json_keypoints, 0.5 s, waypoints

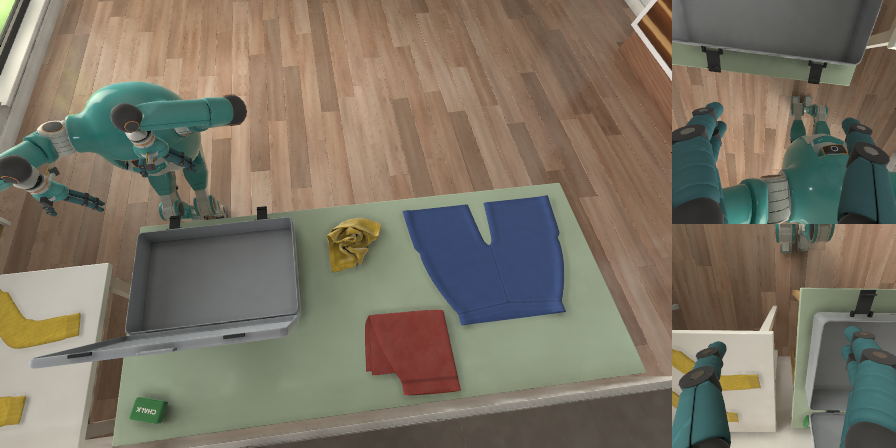R 422 -121 282, 0 0 -100, 0 100 0, 126, tips 0 -75 146, 12 74 147, -12 74 147. L 386 210 366, 0 0 -100, 0 -100 0, 126, tips 0 75 145, 12 -74 147, -12 -74 147. Base. Camera 1072 619 1269, -41 8 -91, 18 98 0
{"right": {"points": [422.8, -121.3, 402.4, 422.5, -194.2, 282.3, 422.5, -48.1, 282.4], "thumb": [0.0, -74.9, 145.6], "index": [11.5, 73.6, 146.7], "middle": [-11.5, 73.6, 146.7]}, "left": {"points": [385.5, 210.5, 485.6, 385.8, 137.1, 365.8, 385.8, 283.2, 365.4], "thumb": [0.0, 75.1, 145.4], "index": [11.5, -74.1, 146.5], "middle": [-11.5, -74.1, 146.5]}, "base": [0.0, 0.0, 0.000]}

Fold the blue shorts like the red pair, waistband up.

{"right": {"points": [421.9, -120.7, 402.7, 421.9, -193.7, 282.7, 421.9, -47.6, 282.8]}, "left": {"points": [384.7, 211.2, 485.3, 384.8, 137.9, 365.5, 384.9, 284.0, 365.2]}, "base": [7.8, 68.4, -0.012]}
